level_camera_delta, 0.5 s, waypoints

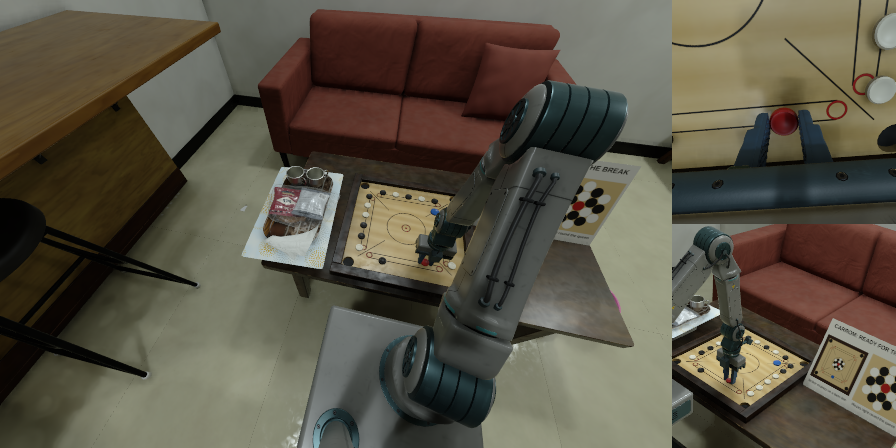R 309 737 367, 0 100 0, 97 0 -23, 27. Base. Camera 1265, 0 82 58, 100 0 0

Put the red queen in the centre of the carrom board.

R480490600501500500495 B500500500
